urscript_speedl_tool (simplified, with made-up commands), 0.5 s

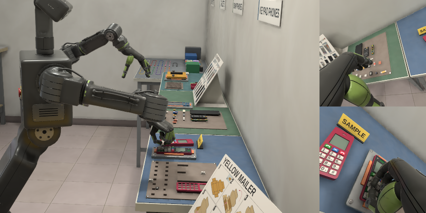R 29 594 1701, 0 100 0, 100 0 -10, 0, tips 18 35 107, 19 55 108, 7 44 65, -10 42 57, -21 41 52. L -101 361 2013, 0 100 0, -95 0 -31, 96, tips 15 12 123, 21 -106 124, 4 -106 125, -13 -107 122, -28 -104 102. Base. Camera 1505, 1 24 97, 100 -3 0

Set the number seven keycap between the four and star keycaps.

right: speedl(in_tool([0.001, 0.000, 0.008, 0.00, 0.02, 0.02]), a=5)
right: rq_move(255)
right: set_thumb([0.000, 0.000, 0.000])
right: set_index([0.000, 0.000, 0.000])
right: set_middle([0.000, 0.000, 0.000])
right: set_ring([0.000, 0.000, 0.000])
right: set_little([0.000, 0.000, 0.000])
left: speedl(in_tool([0.000, 0.000, 0.000, 0.00, 0.00, 0.00]), a=5)
left: rq_move(0)
left: set_thumb([0.000, 0.000, 0.000])
left: set_index([0.000, 0.000, 0.000])
left: set_middle([0.000, 0.000, 0.000])
left: set_ring([0.000, 0.000, 0.000])
left: set_little([0.000, 0.000, 0.000])
set_base([0.000, 0.000, 0.000])
